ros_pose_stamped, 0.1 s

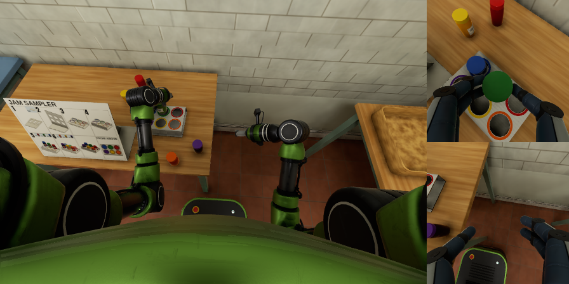R 449 -125 167, 53 15 -84, 26 -97 -1, 76, tips 0 -47 145, 12 46 147, -12 46 147. L 596 291 131, 38 31 -87, 58 -81 -4, 39, tips 0 28 144, 12 -28 146, -12 -28 146. Base. Camera 93 4 821, 41 2 -91, 6 -100 0
right_pose: {position: {x: 0.4492, y: -0.1251, z: 0.1667}, orientation: {x: -0.951, y: -0.123, z: -0.282, w: 0.040}}
right_gripper: {position: 0.0760}
right_thumb: {thumb_x: 0.0000, thumb_y: -0.0471, thumb_z: 0.1454}
right_index: {index_x: 0.0115, index_y: 0.0459, index_z: 0.1467}
right_middle: {middle_x: -0.0115, middle_y: 0.0459, middle_z: 0.1467}
left_pose: {position: {x: 0.5960, y: 0.2907, z: 0.1315}, orientation: {x: -0.922, y: -0.290, z: -0.238, w: 0.094}}
left_gripper: {position: 0.0386}
left_thumb: {thumb_x: 0.0000, thumb_y: 0.0275, thumb_z: 0.1444}
left_index: {index_x: 0.0115, index_y: -0.0283, index_z: 0.1460}
left_middle: {middle_x: -0.0115, middle_y: -0.0279, middle_z: 0.1463}
base: {forward: 0.0000, left: 0.0000, turn_left: 0.000}

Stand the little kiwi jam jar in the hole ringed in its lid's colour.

right_pose: {position: {x: 0.4487, y: -0.1253, z: 0.1667}, orientation: {x: -0.951, y: -0.123, z: -0.282, w: 0.040}}
right_gripper: {position: 0.0766}
right_thumb: {thumb_x: 0.0000, thumb_y: -0.0474, thumb_z: 0.1454}
right_index: {index_x: 0.0115, index_y: 0.0457, index_z: 0.1468}
right_middle: {middle_x: -0.0115, middle_y: 0.0457, middle_z: 0.1468}
left_pose: {position: {x: 0.6011, y: 0.2930, z: 0.1206}, orientation: {x: -0.925, y: -0.282, z: -0.239, w: 0.092}}
left_gripper: {position: 0.0241}
left_thumb: {thumb_x: 0.0000, thumb_y: 0.0086, thumb_z: 0.1388}
left_index: {index_x: 0.0115, index_y: -0.0121, index_z: 0.1418}
left_middle: {middle_x: -0.0115, middle_y: -0.0117, middle_z: 0.1421}
